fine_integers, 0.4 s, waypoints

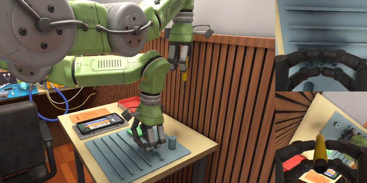R 624 -87 1061, 0 0 -100, -89 -46 0, 11, tips 18 -14 130, 18 13 130, -18 6 129, -18 -6 129. L 482 -89 844, -7 1 -100, 14 99 1, 0, tips 18 7 130, 18 -6 130, -18 -8 130, -18 8 131. Base. Camera 116 -478 1218, 61 72 -34, 76 -65 0
62431,-8652,106105,26829,-16335,-84,1102,1842,-1407,13039,1842,1296,13004,-1842,581,12942,-1842,-586,12949,48188,-8925,84445,-2095,-30654,-151,0,1795,724,12994,1842,-586,12986,-1842,-763,13026,-1842,829,13067,0,0,0

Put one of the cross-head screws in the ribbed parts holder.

62410,-8567,106132,26826,-16334,-86,0,1842,-592,12611,1842,-86,12221,-1842,-477,12306,-1842,477,12308,48230,-9015,83845,-2091,-30636,-30,0,1796,566,12908,1842,-359,12860,-1842,-415,12838,-1842,465,12861,66,-5,7
